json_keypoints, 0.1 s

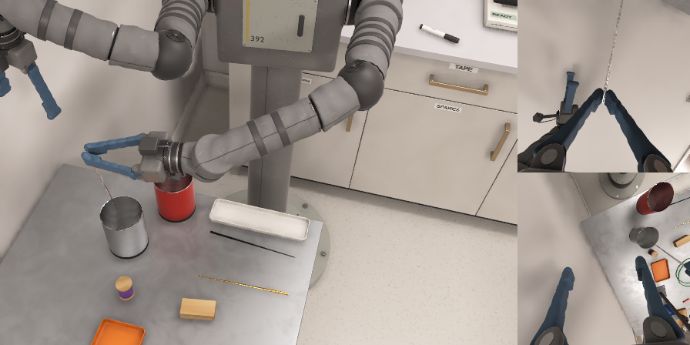R 447 -509 390, 0 0 -100, 37 93 0, 124. L 560 -343 369, 0 -99 -11, 100 1 -9, 4. Camera 1302 53 1267, -64 -4 -77, -11 99 3
{"right": {"points": [446.5, -508.6, 510.2, 419.9, -575.6, 390.2, 473.1, -441.7, 390.2]}, "left": {"points": [560.3, -223.7, 381.9, 571.7, -342.9, 367.6, 547.8, -343.1, 369.8]}}

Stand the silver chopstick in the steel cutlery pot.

{"right": {"points": [446.6, -508.6, 510.2, 419.9, -575.6, 390.2, 473.1, -441.8, 390.1]}, "left": {"points": [564.2, -229.0, 347.3, 573.6, -348.4, 334.6, 553.7, -348.5, 336.5]}}
